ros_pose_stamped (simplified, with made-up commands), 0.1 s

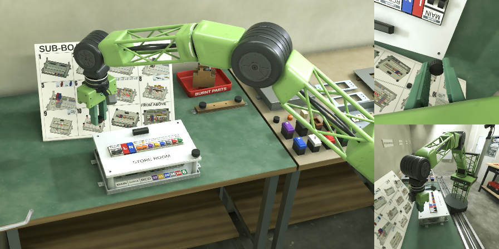R 1069 199 127, 0 0 -100, 10 99 0, 23. Base. Camera 176 1213 1165, 40 -68 -61, -84 -54 5
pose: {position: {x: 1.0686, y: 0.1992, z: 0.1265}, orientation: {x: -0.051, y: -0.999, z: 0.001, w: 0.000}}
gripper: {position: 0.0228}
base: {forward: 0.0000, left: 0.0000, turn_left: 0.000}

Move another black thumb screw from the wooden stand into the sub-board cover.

pose: {position: {x: 1.0702, y: 0.2036, z: 0.0960}, orientation: {x: 0.006, y: -1.000, z: 0.002, w: 0.000}}
gripper: {position: 0.0103}
